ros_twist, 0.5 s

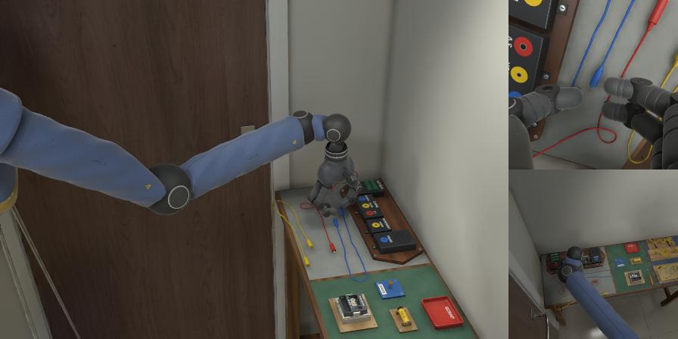R 966 -52 51, 3 0 -100, -99 -11 -3, 21, tips 0 -23 159, 15 20 160, -15 21 160. Base. Camera 309 -1303 1092, 27 80 -54, 94 -34 -4

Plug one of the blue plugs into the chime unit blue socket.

twist: {linear: {x: -0.017, y: -0.026, z: -0.050}, angular: {x: 0.00, y: 0.03, z: -0.37}}
gripper: {position: 0.020}
thumb: {thumb_x: 0.000, thumb_y: 0.000, thumb_z: 0.000}
index: {index_x: 0.000, index_y: 0.000, index_z: 0.000}
middle: {middle_x: 0.000, middle_y: 0.000, middle_z: 0.000}
cmd_vel: {linear: {x: 0.000, y: 0.000}, angular: {z: 0.000}}
